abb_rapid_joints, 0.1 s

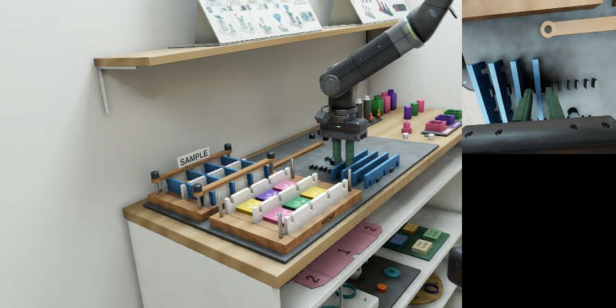R joints -36 25 97 0 58 104, 437 193 39, 0 0 -100, 93 38 0, 21. Torso joints 327. Base. Camera -386 845 414, 88 -36 -30, -40 -91 -9
MoveAbsJ [-35.9,25.5,96.6,0.1,58.1,103.6], vmax, fine, tool0;
g_MoveTo 21.3;
Set_torso [326.8];
Set_base [0.0,0.0,0.0];

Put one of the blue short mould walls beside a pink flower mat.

g_MoveTo 0.3;
Set_base [0.0,0.1,0.0];
